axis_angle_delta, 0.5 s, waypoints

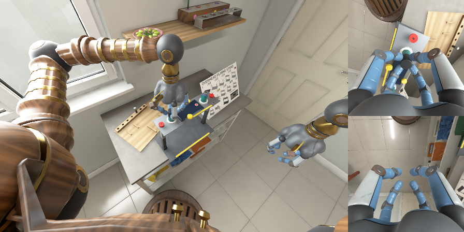R 426 -410 249, 0 0 -100, 100 2 0, 38, tips 0 -29 179, 28 0 179, 0 29 178, -28 0 179. L 480 105 349, 0 0 -100, -41 91 0, 32, tips 0 27 175, 26 1 176, 0 -25 175, -26 1 176. Base. Camera 109 14 807, 60 13 -79, 21 -98 0

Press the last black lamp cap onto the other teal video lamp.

right position: 0.0 0.0 0.0; gripper: 3.8; thumb: 0.0 0.0 0.0; index: 0.1 0.0 0.0; middle: 0.0 -0.1 -0.1; ring: 0.1 0.0 0.0
left position: 0.3 0.4 2.5; gripper: 3.2; thumb: 0.0 -0.1 0.0; index: 0.0 0.0 0.0; middle: 0.0 0.0 0.0; ring: 0.1 0.0 0.0
base: 0.0 0.0 0.0
